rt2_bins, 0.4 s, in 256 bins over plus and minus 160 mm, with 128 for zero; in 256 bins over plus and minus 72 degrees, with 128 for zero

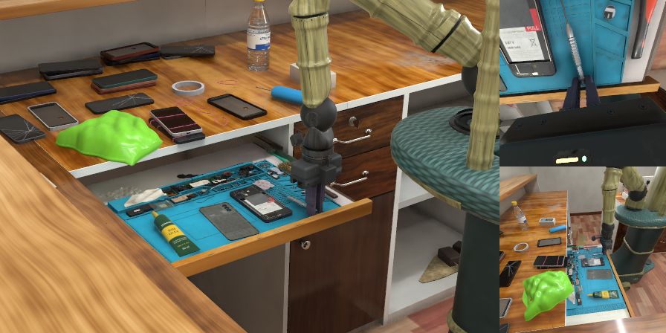R 315 214 15, 0 0 -100, 12 -99 0, 11. Camera -934 1242 869, 75 -51 -42, -56 -83 1

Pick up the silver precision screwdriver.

0 153 132 150 128 128 125 234
